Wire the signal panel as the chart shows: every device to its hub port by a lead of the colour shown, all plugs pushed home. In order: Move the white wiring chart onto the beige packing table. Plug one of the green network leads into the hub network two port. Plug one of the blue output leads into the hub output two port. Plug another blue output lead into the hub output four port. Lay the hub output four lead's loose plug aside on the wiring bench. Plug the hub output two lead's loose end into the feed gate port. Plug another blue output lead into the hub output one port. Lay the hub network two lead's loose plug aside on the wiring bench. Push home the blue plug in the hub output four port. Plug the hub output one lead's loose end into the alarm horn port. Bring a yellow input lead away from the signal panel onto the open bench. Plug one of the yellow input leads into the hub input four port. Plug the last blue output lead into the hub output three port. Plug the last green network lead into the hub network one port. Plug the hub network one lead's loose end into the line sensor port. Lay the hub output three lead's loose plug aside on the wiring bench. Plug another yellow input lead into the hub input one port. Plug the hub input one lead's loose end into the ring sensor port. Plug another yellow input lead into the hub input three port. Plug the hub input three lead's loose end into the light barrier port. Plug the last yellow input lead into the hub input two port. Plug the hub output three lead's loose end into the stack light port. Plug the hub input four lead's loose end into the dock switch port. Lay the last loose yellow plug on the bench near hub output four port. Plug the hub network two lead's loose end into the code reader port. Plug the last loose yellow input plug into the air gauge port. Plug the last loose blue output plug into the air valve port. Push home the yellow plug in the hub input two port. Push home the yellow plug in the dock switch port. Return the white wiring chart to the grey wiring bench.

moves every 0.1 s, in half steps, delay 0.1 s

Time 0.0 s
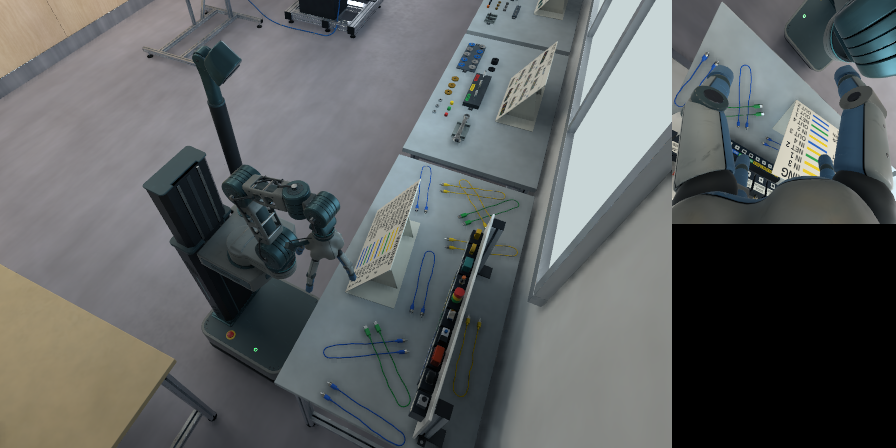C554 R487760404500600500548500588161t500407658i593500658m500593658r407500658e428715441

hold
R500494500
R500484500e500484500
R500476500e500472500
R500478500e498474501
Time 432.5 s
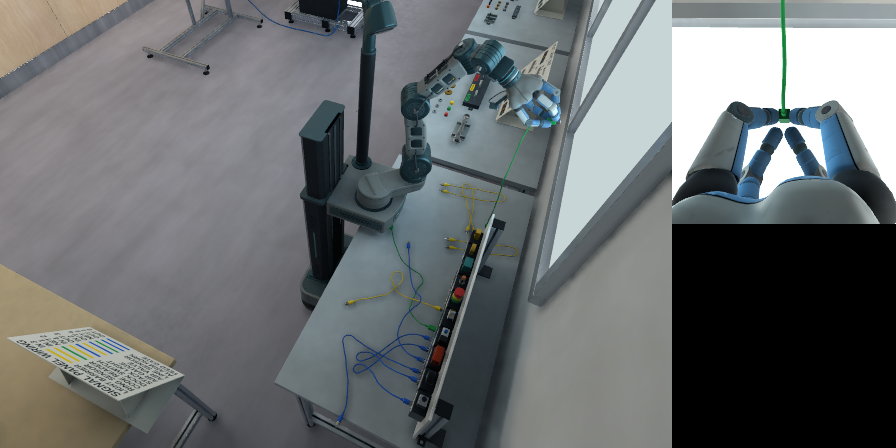C554 R651692489578550463562439549016t500479657i521500657m500514655r484500655e558709531

Ri495502498 B444500500
Ri495502498 B440500500
Ri495502498 B440500500
Ri495502498 B442500500
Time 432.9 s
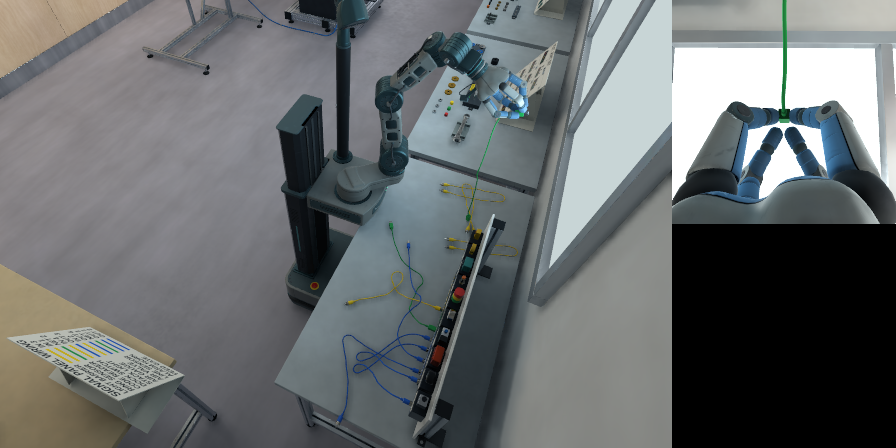C554 R629691499578550463562439549016t500479657i522500657m500514655r484500655e536709541

Ri495502498 B448500500
Ri494502498 B457500500
Ri494502498 B469500500
Ri494502497 B482500500
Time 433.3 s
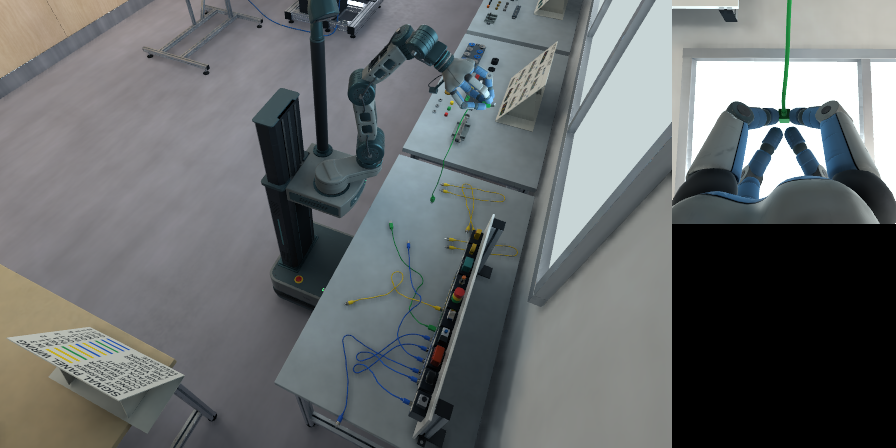C554 R607691509578550463562439549016t500479657i522500657m500514655r484500655e515709550

Ri494502497
Ri495502497
Ri495501498
Ri495501498
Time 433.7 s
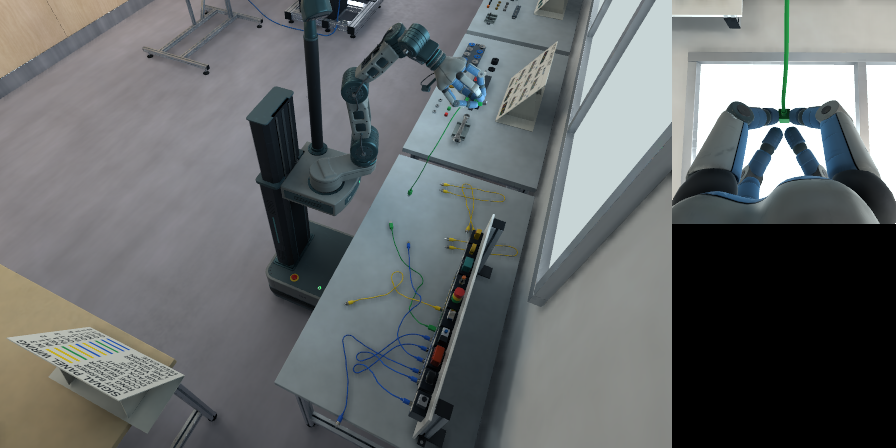C554 R604691510578550463562439549016t500479657i521500656m500514655r484500655e511709552

Ri495502498
Ri494502498
Ri494502498
Ri494502498
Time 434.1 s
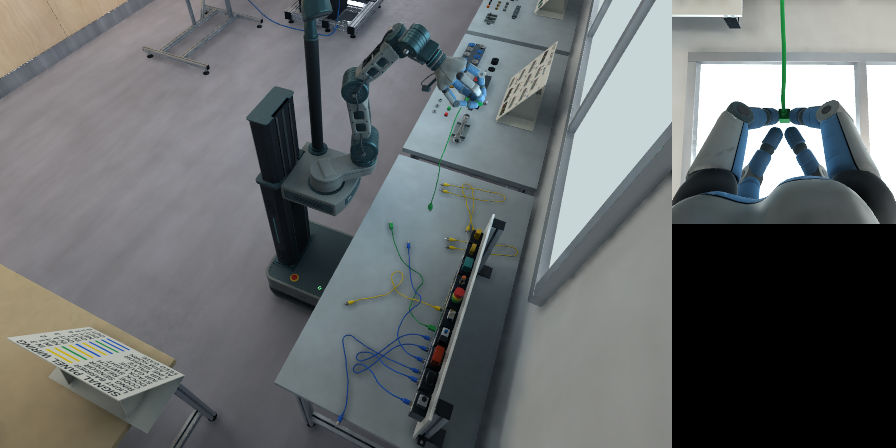C554 R604691510578550463562439549016t500479657i522500657m500514655r484500655e511709552

Ri494502498
Ri494502498
Ri494502497
Ri494502497
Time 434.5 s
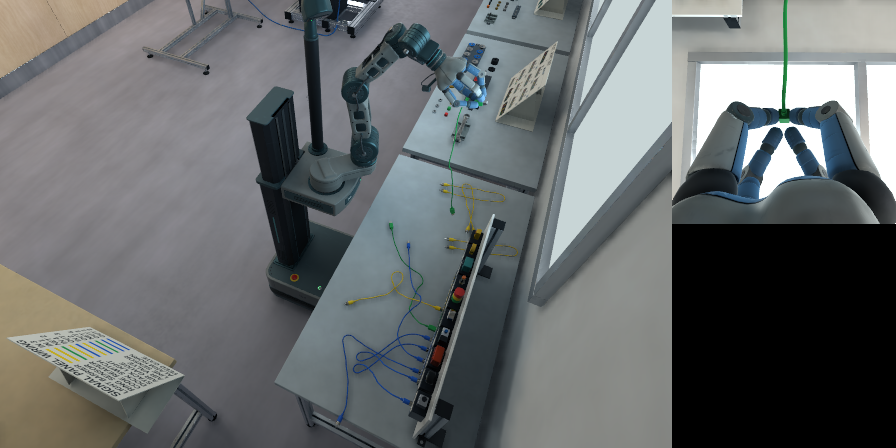C554 R604691510578550463562439549016t500479657i522500657m500514655r484500655e511709552

Ri495501497
Ri495501498
Ri495501498
Ri495501498
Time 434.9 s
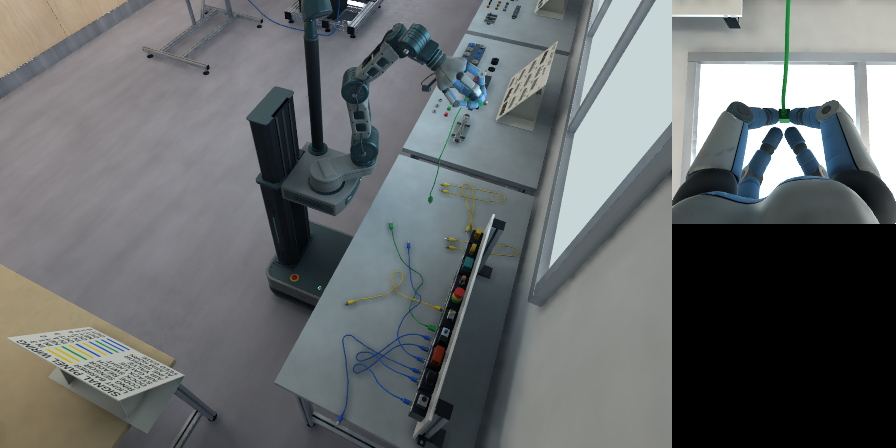C554 R604691510578550463562439549016t500479657i522500656m500514655r484500655e511709552

Ri494501498
Ri494501498
Ri494501498
Ri494501498
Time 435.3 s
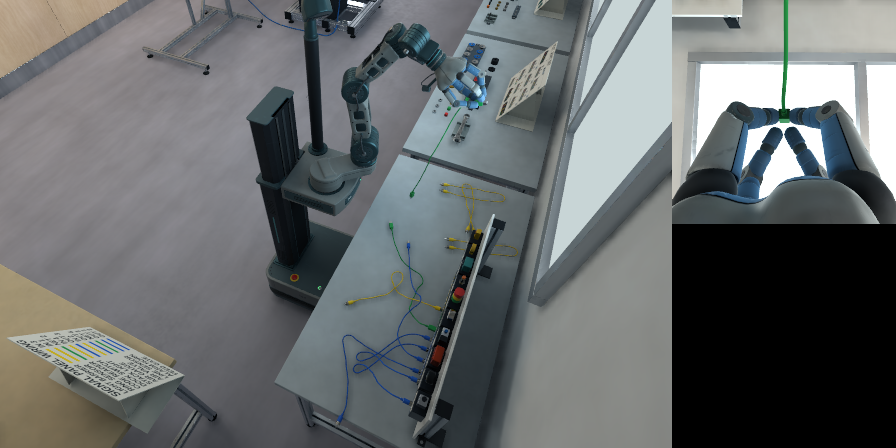C554 R604691510578550463562439549016t500479657i522500657m500514655r484500655e511709552

Ri494501497
Ri495501497
Ri495501497
Ri495501498
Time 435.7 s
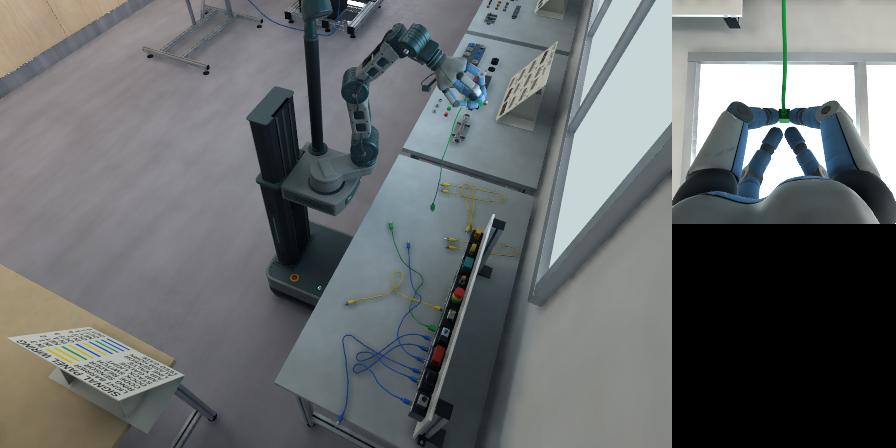C554 R604691510578550463562439549016t500479657i521500657m500514655r484500655e511709552

Ri495501498
Ri495501498
Ri494501498
Ri494501498
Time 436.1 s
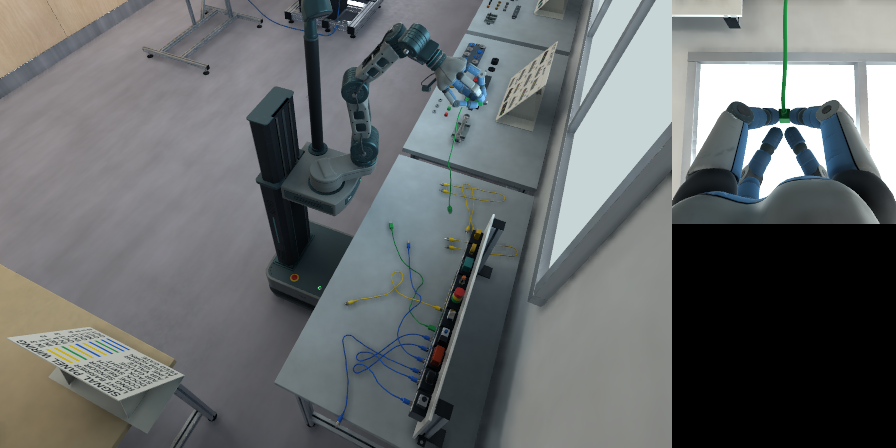C554 R604691510578550463562439549016t500479657i522500656m500514655r484500655e511709552

Ri494501498
Ri495501498
Ri495501498
Ri494501498
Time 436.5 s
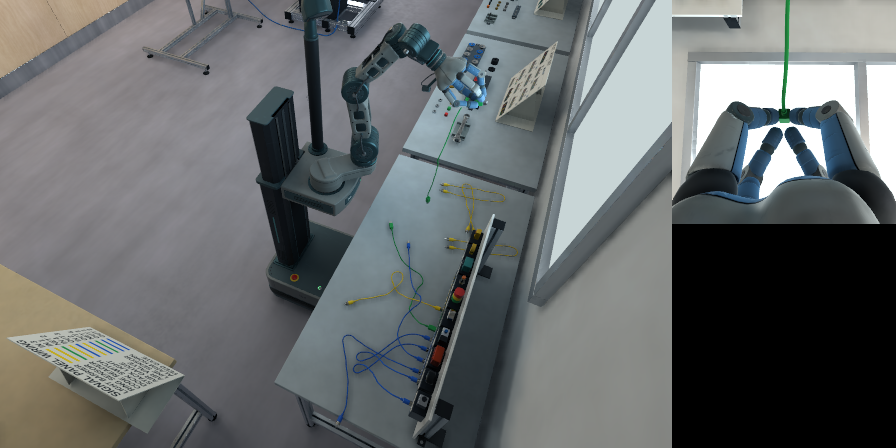C554 R604691510578550463562439549016t500479657i522500657m500514655r484500655e511709552

Ri494501498
Ri494501498
Ri494501497
Ri495501497
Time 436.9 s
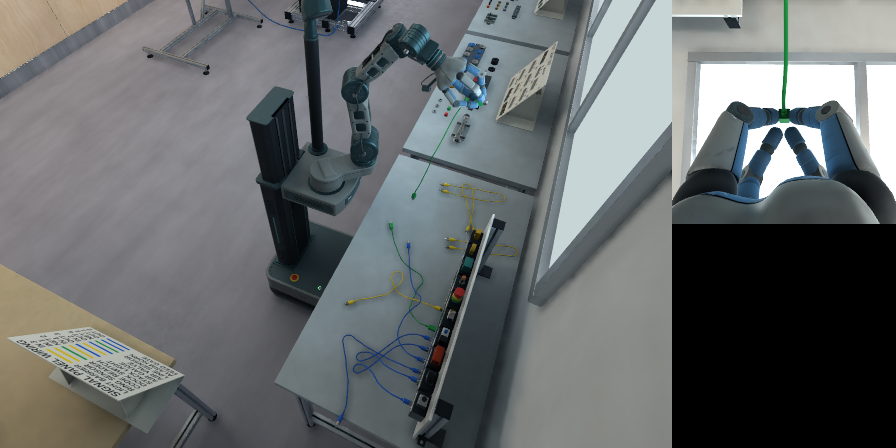C554 R604691510578550463562439549016t500479657i522500657m500514655r484500655e511709552

Ri495501497
Ri495501498
Ri495501498
Ri495501498
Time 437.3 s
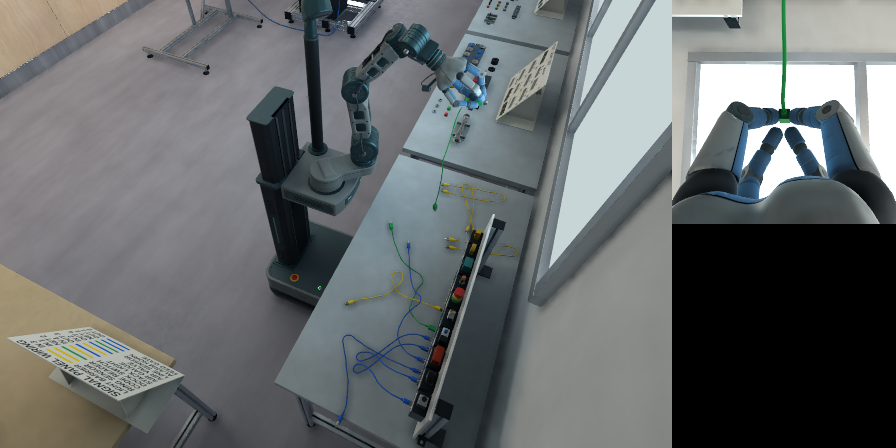C554 R604691510578550463562439549016t500479657i522500656m500514655r484500655e511709552

Ri494501498
Ri494501498
Ri494501498
Ri495501498
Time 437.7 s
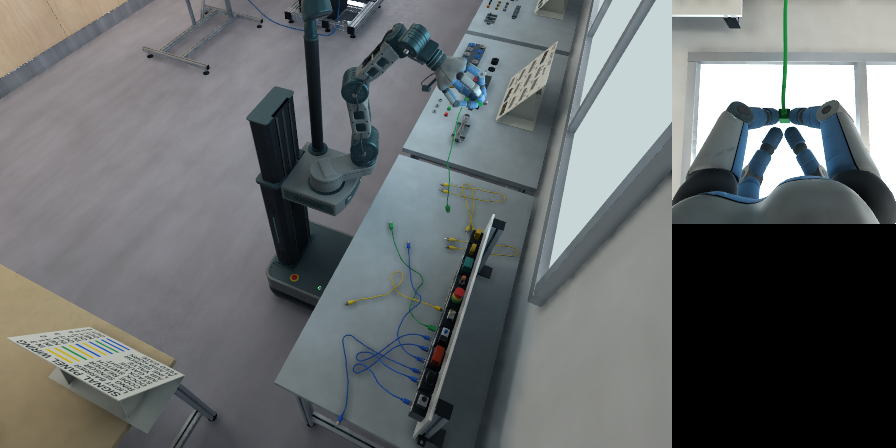C554 R604691510578550463562439549016t500479657i522500657m500514655r484500655e511709552

Ri495501498
Ri495501498
Ri494501498
Ri494501498
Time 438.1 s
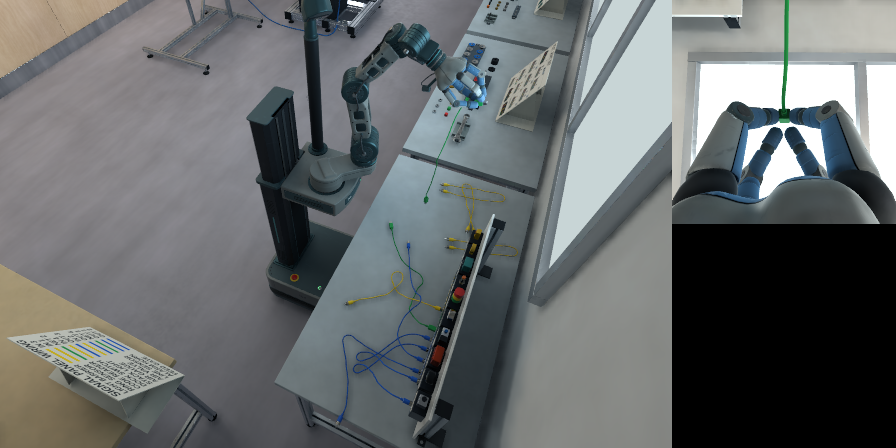C554 R604691510578550463562439549016t500479657i522500657m500514655r484500655e511709552

Ri494501498
Ri495501497
Ri495501497
Ri495501497
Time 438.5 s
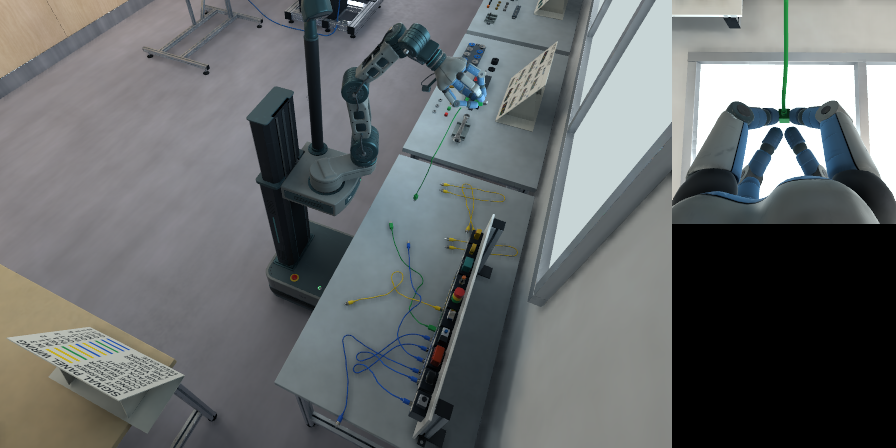C554 R604691510578550463562439549016t500479657i522500657m500514655r484500655e511709552

Ri495501498
Ri495501498
Ri495501498
Ri494501498
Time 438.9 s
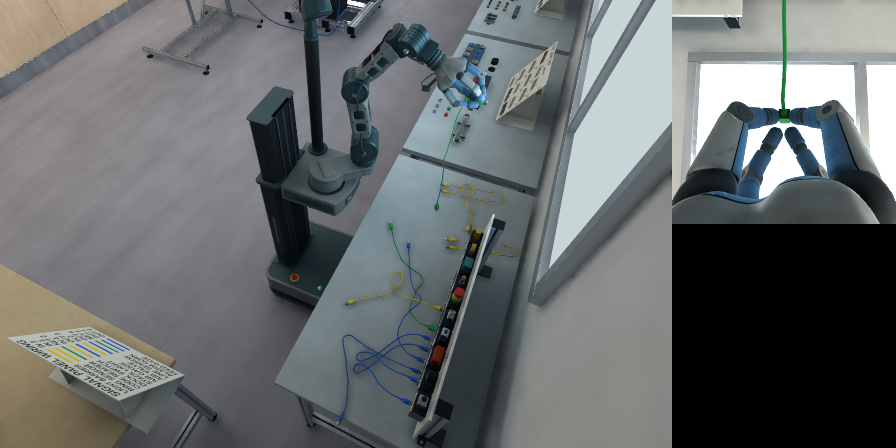C554 R604691510578550463562439549016t500479657i522500656m500514655r484500655e511709552

Ri494501498
Ri494501498
Ri495501498
Ri495501498
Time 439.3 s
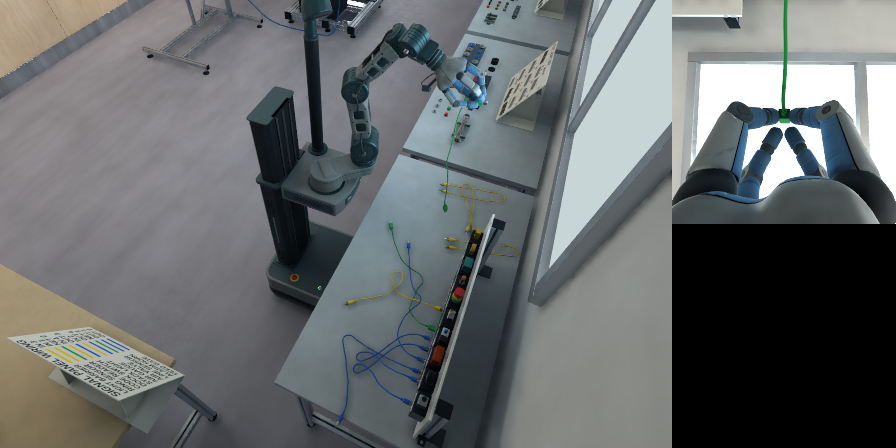C554 R604691510578550463562439549016t500479657i522500656m500514655r484500655e511709552

Ri495501498
Ri495501498
Ri495501498
Ri495501498
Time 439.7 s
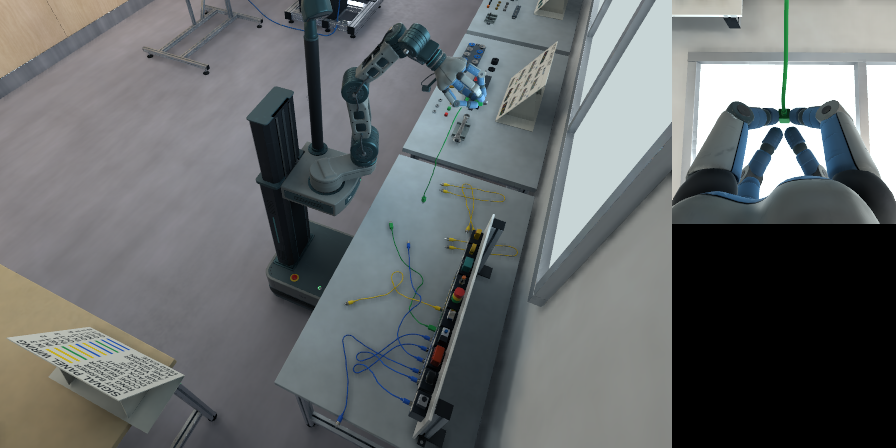C554 R604691510578550463562439549016t500479657i522500657m500514655r484500655e511709552

Ri495501498
Ri495501498
Ri495501498
Ri495501498
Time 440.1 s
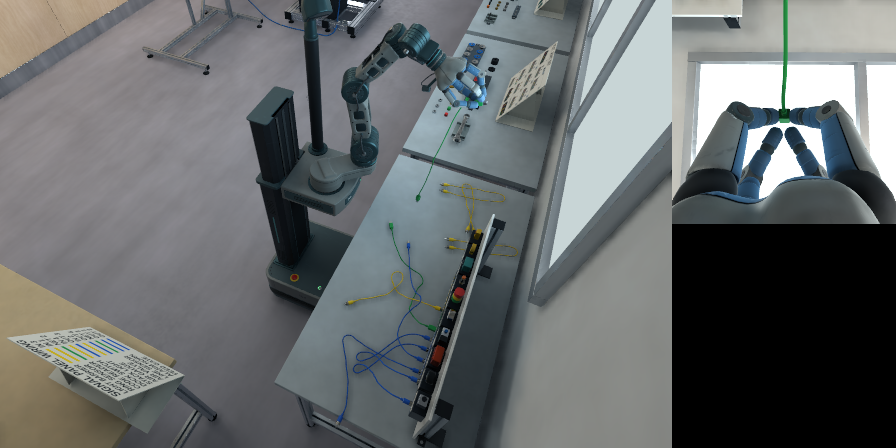C554 R604691510578550463562439549016t500479657i522500657m500514655r484500655e511709552

Ri495501498
Ri495501498
Ri495501498
Ri495501498
